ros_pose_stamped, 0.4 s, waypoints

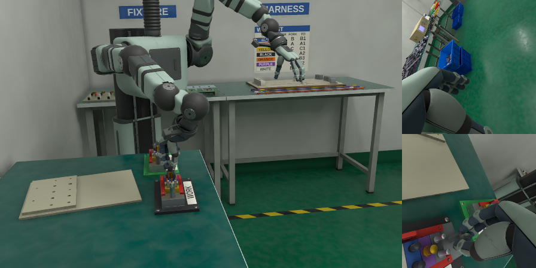R 530 -287 60, 0 -1 -100, -100 4 0, 8, tips 13 30 105, 20 52 106, 5 49 106, -9 34 55. L 481 290 235, 0 0 -100, -100 0 0, 81, tips 13 10 103, 18 -89 104, 3 -89 105, -11 -90 102. Base. Camera 1299 -836 416, -73 63 -27, 66 75 -3
right_pose: {position: {x: 0.5296, y: -0.2868, z: 0.0600}, orientation: {x: 0.694, y: -0.720, z: 0.001, w: 0.004}}
right_gripper: {position: 0.0077}
right_thumb: {thumb_x: 0.0128, thumb_y: 0.0304, thumb_z: 0.1046}
right_index: {index_x: 0.0198, index_y: 0.0520, index_z: 0.1060}
right_middle: {middle_x: 0.0050, middle_y: 0.0494, middle_z: 0.1057}
right_ring: {ring_x: -0.0089, ring_y: 0.0343, ring_z: 0.0550}
left_pose: {position: {x: 0.4812, y: 0.2900, z: 0.2353}, orientation: {x: 0.707, y: -0.707, z: 0.000, w: 0.001}}
left_gripper: {position: 0.0806}
left_thumb: {thumb_x: 0.0126, thumb_y: 0.0103, thumb_z: 0.1033}
left_index: {index_x: 0.0177, index_y: -0.0890, index_z: 0.1043}
left_middle: {middle_x: 0.0034, middle_y: -0.0895, middle_z: 0.1053}
left_ring: {ring_x: -0.0105, ring_y: -0.0901, ring_z: 0.1021}
base: {forward: 0.0000, left: 0.0000, turn_left: 0.000}

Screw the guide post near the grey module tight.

right_pose: {position: {x: 0.5281, y: -0.2877, z: 0.0594}, orientation: {x: 0.308, y: -0.951, z: 0.001, w: 0.002}}
right_gripper: {position: 0.0000}
right_thumb: {thumb_x: 0.0140, thumb_y: 0.0404, thumb_z: 0.1003}
right_index: {index_x: 0.0190, index_y: 0.0439, index_z: 0.1032}
right_middle: {middle_x: 0.0050, middle_y: 0.0432, middle_z: 0.1032}
right_ring: {ring_x: -0.0089, ring_y: 0.0343, ring_z: 0.0526}
left_pose: {position: {x: 0.4814, y: 0.2890, z: 0.2355}, orientation: {x: 0.707, y: -0.707, z: 0.000, w: 0.000}}
base: {forward: 0.0000, left: 0.0001, turn_left: 0.000}
